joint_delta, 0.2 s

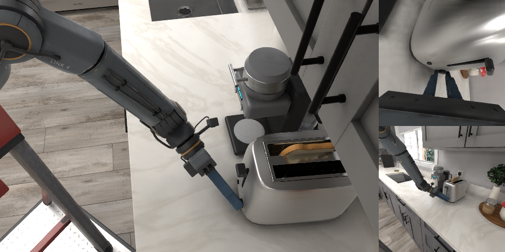R joints -53 38 113 80 -49 80, 594 393 39, 86 -11 -50, 40 -47 79, 24. Torso joints 651. Camera 707 33 862, -34 48 -81, 81 58 0

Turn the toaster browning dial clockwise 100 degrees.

R507489504502524506496
